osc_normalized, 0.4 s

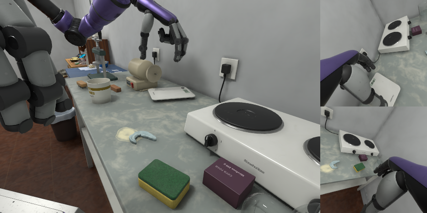R 653 -110 230, 0 0 -100, 100 0 0, 168, tips 26 -18 216, 37 182 218, 7 183 219, -22 184 213, -49 181 180. L 755 500 211, -2 1 -100, -100 7 2, 136, tips 26 1 220, 41 -160 219, 11 -163 219, -17 -70 115, -37 -68 104. Camera 927 -272 306, -20 89 -40, 98 22 0

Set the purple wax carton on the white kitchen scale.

[-0.002, 0.001, 0.000, 0.000, 0.000, 0.000, -1.00, 0.000, 0.000, 0.000, 0.000, 0.000, 0.000, 0.000, 0.000, 0.000, 0.000, 0.000, 0.000, 0.000, 0.000, 0.000, 0.272, -0.526, -0.065, -0.002, 0.002, -0.165, -0.36, 0.001, -0.082, 0.002, 0.005, 0.055, -0.001, 0.000, 0.055, 0.000, 0.000, 0.000, 0.000, 0.000, 0.000, 0.000]
